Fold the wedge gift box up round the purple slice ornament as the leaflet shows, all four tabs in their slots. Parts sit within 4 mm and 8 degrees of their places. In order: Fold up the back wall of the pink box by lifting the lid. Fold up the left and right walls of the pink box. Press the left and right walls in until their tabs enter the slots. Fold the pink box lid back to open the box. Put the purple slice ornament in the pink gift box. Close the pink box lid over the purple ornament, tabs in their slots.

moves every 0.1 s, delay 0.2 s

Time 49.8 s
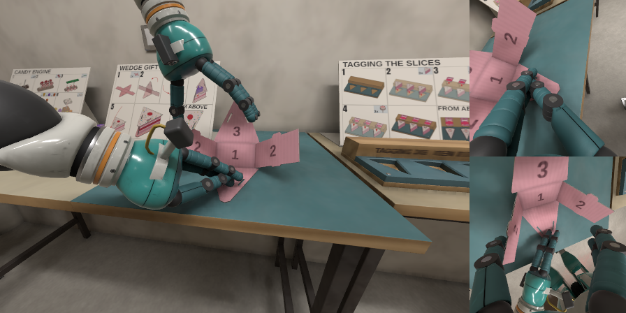C522 R497512317537593500588465469126t500425645i512574646m488574646e544437304 L501537301576553538508550414000t500474640i512474658m488476657e387501251 E488522

R534497502499488499500 L500505500t500496497m500508500
R525500503499491500500 Lt500496497i500506498m500510499
R516501503499495500500 Li500506498
R507501503500498499500 Lt500494496i500506499m500512498
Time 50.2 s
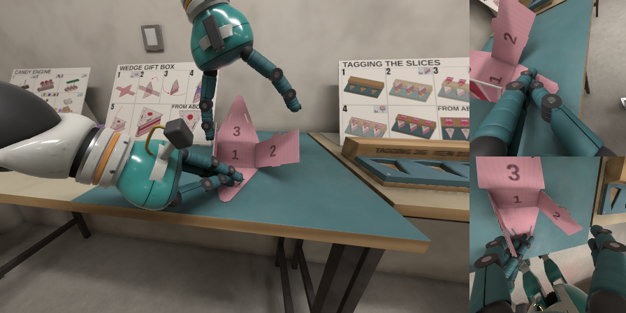C522 R512510315538592505592463488126t500425645i512574646m488574646e559433305 L501537301576553538508550414000t500474640i512475657m488475657e387501251 E488522

R502501502500499499500 Li500508499m500514497
Li500506500m500516496
Lt500496497m500518496
Lt500496497m500520496
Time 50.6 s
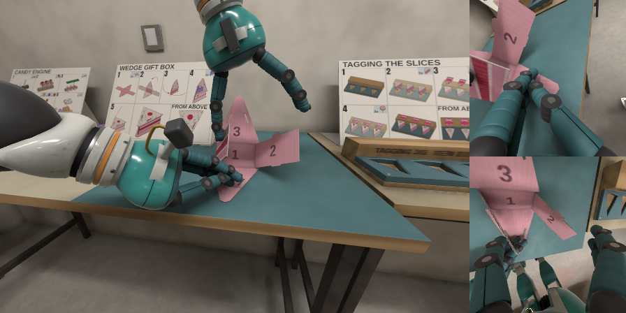C522 R514510316538592506592462492126t500425645i512574646m488574646e563433305 L501537301576553538508550414000t500473640i512476656m488475657e387501251 E488522

R500500501500499501500 Li500507500m500513498
R501501502499497501500 Lt500495496m500508499
R501502504497494503500 Lt500494495i500506500
R501503506495492504500 Lm500507500
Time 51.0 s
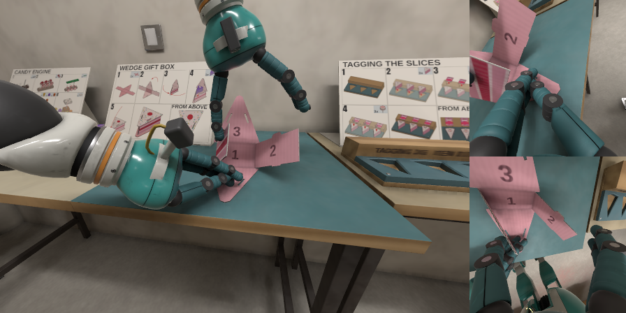C522 R514510316537593507593463493126t500425645i512574646m488574646e563433305 L501537301576553538508550414000t500474640i512475657m488476657e388501251 E488522

R501505508494489506500 Lm500508500
R501506510494487507500 Li500506500
R502507510494488510500 Li500505499m500510500
R503508508493490512500 Li500506499m500512499
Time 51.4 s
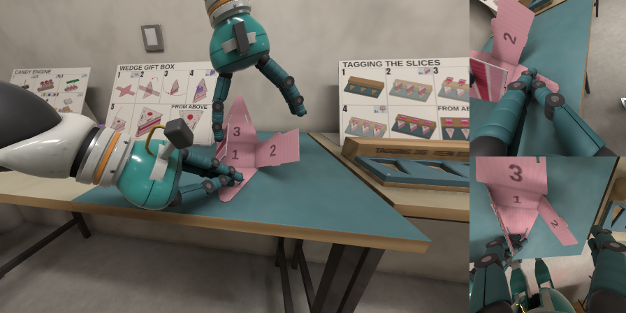C522 R515512319530595504595470509126t500425645i512574646m488574646e568435305 L501537301576553538508550414000t500474640i512474658m488475657e387501251 E488522

R504510505493494514500e528510499 Li500509498m500513499
R504511503494498516500e532510496 Lt500492495i500510497m500515498
R504511501495501517500e533512495 Li500510497m500518497
R505511499495504517500 Lt500491494i500507497m500521497
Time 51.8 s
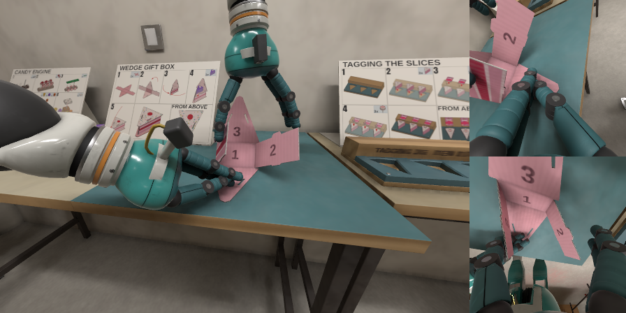C522 R515515321511599497597490523126t500425645i512574646m488574646e578439305 L501537301576553538508550414000t500476641i512474658m488475658e387501251 E488522

R505510498496505515500 Lt500493495i500509497m500521496
R504508499497504513500 Li500508499m500523495
R502506499497503509500 Lm500526493
R501504499498502505500t500503500i500497500m500497500 Li500507500
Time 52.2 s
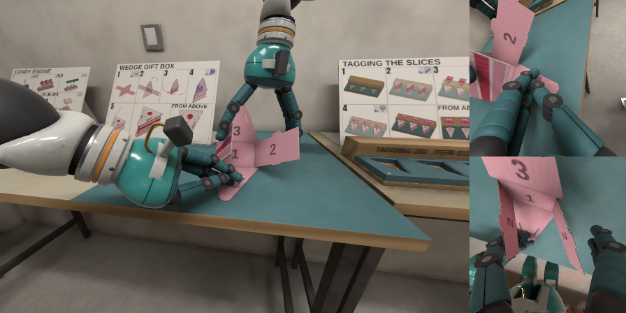C522 R517520321487599492597515518126t500425645i512574646m488574646e592444302 L501536301576553538508550414000t500475641i512478656m488476658e387501251 E488522

R499502499499503502500t500504502i500497501m500497501 Lm500527492
R498499498499504499500t500508503i500494502m500494502 Lt500493495i500512499m500529492
R497498498500504497500t500510503i500493502m500493502 Li500508500m500518496
R496498498500504496500t500507501i500495501m500495501 Li500509500m500509499
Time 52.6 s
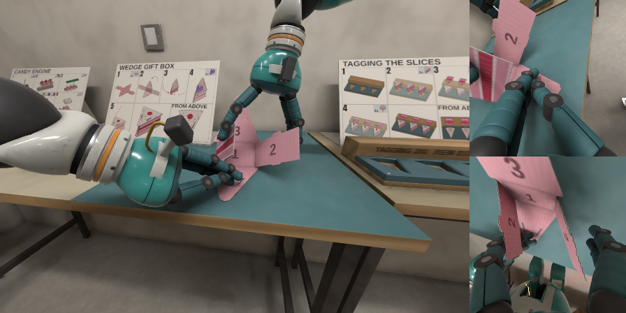C522 R517521320480597490597522513126t500427646i512572647m488572647e597447301 L501536301576553538508551414000t500474641i512477657m488478657e387501251 E488522

R496498498499504496500t500505501i500497501m500496501 Li500509500m500506500
R496498498499504497500t500502500i500498500m500498500 Li500507499
R496498498500504497500t500503500i500497500m500497500 Lt500493495i500505500
R496499499500504497500t500503500i500497500m500497500 Li500507499m500510499
